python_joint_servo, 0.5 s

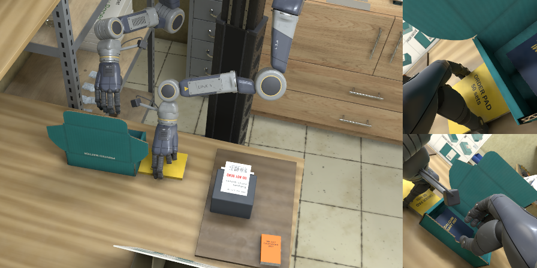R joints -36 -2 47 108 33 -70 -39, 451 -173 992, 14 13 -98, 87 46 18, 25, tips 15 27 124, 21 67 125, 4 67 125, -12 67 121, -28 69 109. L joints 3 34 -76 66 -4 -78 87, 486 8 864, -2 7 -100, -95 -32 -1, 96, tips 15 11 123, 23 -100 126, 6 -100 125, -10 -40 61, -21 -39 55. Torso joints 748. Base. Camera 1413 524 2174, -62 -26 -74, -45 89 6
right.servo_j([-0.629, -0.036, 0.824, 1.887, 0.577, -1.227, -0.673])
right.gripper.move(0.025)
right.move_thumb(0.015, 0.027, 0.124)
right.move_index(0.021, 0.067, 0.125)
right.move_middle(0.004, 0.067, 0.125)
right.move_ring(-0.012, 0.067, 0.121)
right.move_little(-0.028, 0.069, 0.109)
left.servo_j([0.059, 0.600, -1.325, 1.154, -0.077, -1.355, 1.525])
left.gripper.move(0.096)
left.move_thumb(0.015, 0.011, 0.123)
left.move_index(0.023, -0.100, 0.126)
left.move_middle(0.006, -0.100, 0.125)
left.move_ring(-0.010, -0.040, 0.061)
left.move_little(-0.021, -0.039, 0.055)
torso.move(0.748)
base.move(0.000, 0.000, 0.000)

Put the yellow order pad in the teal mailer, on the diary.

right.servo_j([-0.629, -0.038, 0.824, 1.890, 0.578, -1.227, -0.672])
right.gripper.move(0.026)
right.move_thumb(0.015, 0.027, 0.123)
right.move_index(0.021, 0.067, 0.126)
left.servo_j([0.089, 0.589, -1.332, 1.194, -0.084, -1.377, 1.508])
left.gripper.move(0.081)
left.move_thumb(0.016, -0.020, 0.128)
left.move_index(0.022, -0.085, 0.128)
left.move_middle(0.006, -0.082, 0.125)
left.move_ring(-0.010, -0.041, 0.057)
left.move_little(-0.021, -0.041, 0.052)
